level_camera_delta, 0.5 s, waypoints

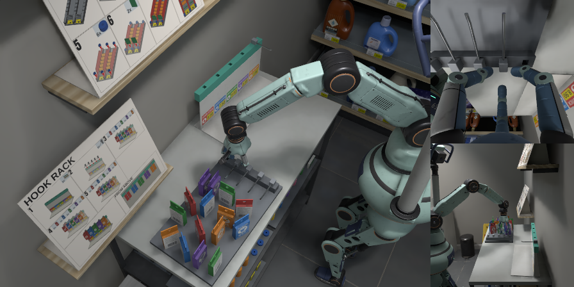R 86 1248 916, 12 98 17, -42 -10 90, 37, tips 0 -27 146, 23 13 147, -23 13 147. Base. Camera 2184, 0 79 62, 100 0 0

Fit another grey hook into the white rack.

R498522502500500500501t500500500i500500500m500501500 B500500500
